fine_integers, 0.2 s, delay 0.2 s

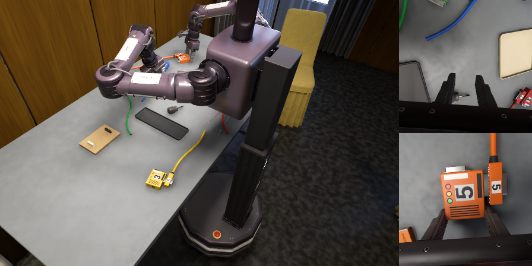R 552 -427 16, 9 14 -99, 84 -54 0, 59. L 446 6 133, 0 -31 -95, -20 -93 30, 33. Base. Camera -292 867 930, 34 -61 -71, -84 -54 6
55208,-42725,1598,-26757,-14638,-2319,5916,44581,640,13301,28152,-2826,449,3312,0,0,0

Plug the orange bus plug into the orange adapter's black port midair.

55205,-42729,1467,-26755,-14629,-2304,7616,44598,643,13285,28150,-2829,445,3312,0,-3,3
